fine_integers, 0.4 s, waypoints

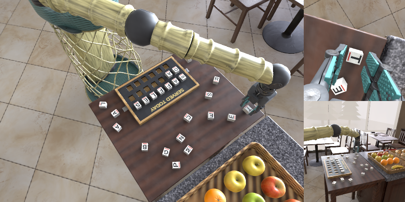R 1026 -33 921, 0 0 -100, 95 -32 0, 41. Base. Camera 950 -596 1768, -31 35 -89, 80 60 -4
102601,-3286,92109,-25557,-18247,-22,4061,0,0,0

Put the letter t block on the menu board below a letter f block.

102621,-3168,90420,-25591,-18270,-57,4061,5,1,6
